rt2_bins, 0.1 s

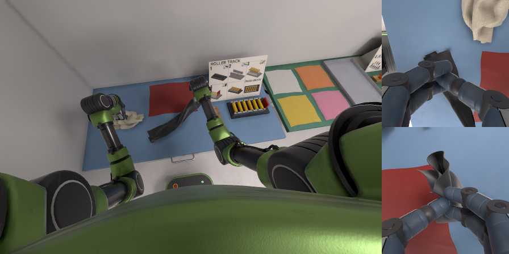R 627 -126 982, 0 0 -100, -99 12 0, 0, tips 0 -4 141, 12 7 144, -12 5 144. L 518 297 1076, 0 0 -100, 99 -13 0, 0, tips 0 -1 140, 12 -1 143, -12 -2 143. Base. Head -9 66. Camera 94 -8 1764, 40 -6 -91, -15 -99 0

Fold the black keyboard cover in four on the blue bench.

0 131 129 128 128 128 128 255 128 128 128 128 128 128 128 128 128 131 130 127 128 128 128 255 128 128 128 128 128 128 128 128 128 128 128 128 128 128
